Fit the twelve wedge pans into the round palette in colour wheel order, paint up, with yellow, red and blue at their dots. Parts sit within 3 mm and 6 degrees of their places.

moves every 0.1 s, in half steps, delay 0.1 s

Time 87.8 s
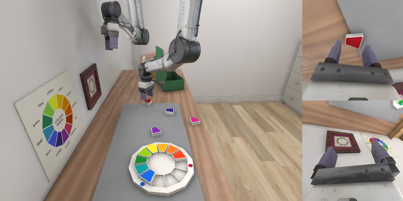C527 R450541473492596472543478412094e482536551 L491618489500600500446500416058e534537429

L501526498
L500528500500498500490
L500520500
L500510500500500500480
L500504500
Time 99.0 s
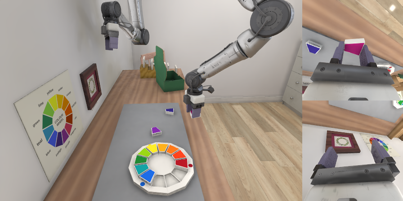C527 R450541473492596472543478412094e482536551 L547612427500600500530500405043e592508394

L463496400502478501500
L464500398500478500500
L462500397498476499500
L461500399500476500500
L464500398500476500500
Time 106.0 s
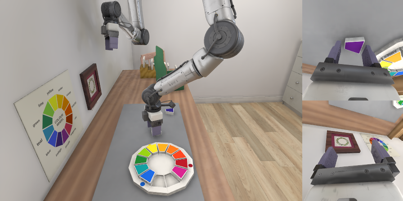C527 R450541473492596472543478412094e482536551 L500624413500600500532500405058e558523391

hold
hold
L500500500500500500490
hold
hold
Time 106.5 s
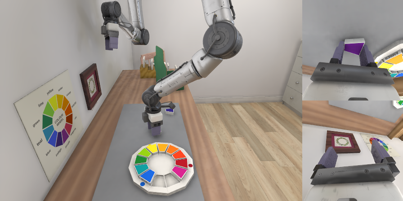C527 R450541473492596472543478412094e482536551 L500625413500600500532500405043e557524392

hold
L500498500
L500488500
L500476500
L502460497
L502450492
L506454469
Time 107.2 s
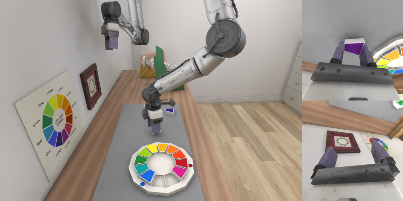C527 R450541473492596472543478412094e482536551 L500619413500600500532500405043e559522389

L509468445
L513482417500498500500
L516494401500496500500
L516498392500496500500
L517500390500496500500
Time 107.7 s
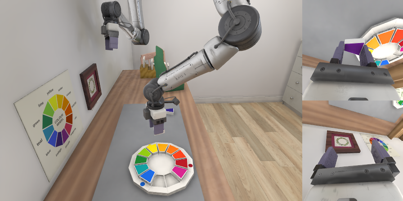C527 R450541473492596472543478412094e482536551 L503612395500600500533500406043e564513380

L517500390
L520500389500496500500e493470468
L517500390
L519500391500498500500
L518500404500496500500
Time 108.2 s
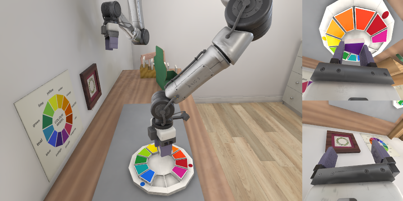C527 R450541473492596472543478412094e482536551 L508612365500600500537500407043e563505371

L515502418
L508506447
L503512474
L501518491
L499518497
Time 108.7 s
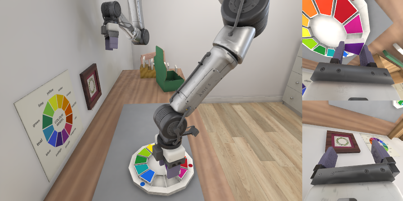C527 R450541473492596472543478412094e482536551 L512613347500600501538501408043e559505370

L500512500
L500508500
hold
hold
hold
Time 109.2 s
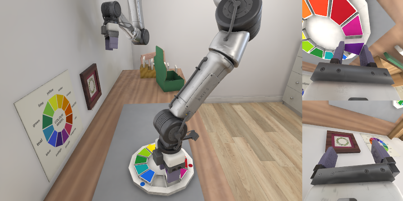C527 R450541473492596472543478412094e482536551 L512616346500600500538500408043e557507371

hold
L500506500
L500512500
L497520501
L497524501
L499522502
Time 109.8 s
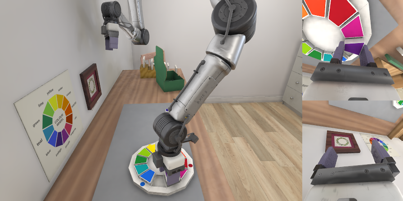C527 R450541473492596472543478412094e482536551 L511620346500600500538500408043e555509373

L502518501
L500512500
L500506500
L500502500
hold
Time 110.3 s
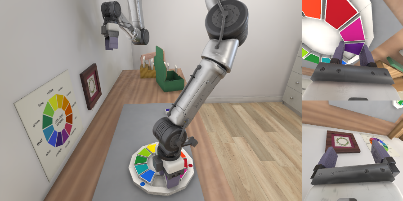C527 R450541473492596472543478412094e482536551 L511623346500600500538500408043e552512375

hold
L499502502500500500515
hold
hold
hold
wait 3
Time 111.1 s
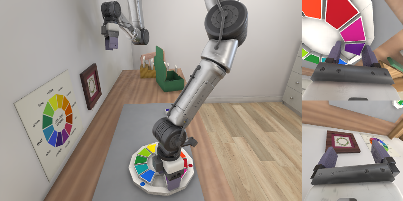C527 R450541473492596472543478412094e482536551 L511623346500600500538500408058e552512375

hold
L500494500
L502486501
L502472501
L501458503500498500500
L503456515501494498500
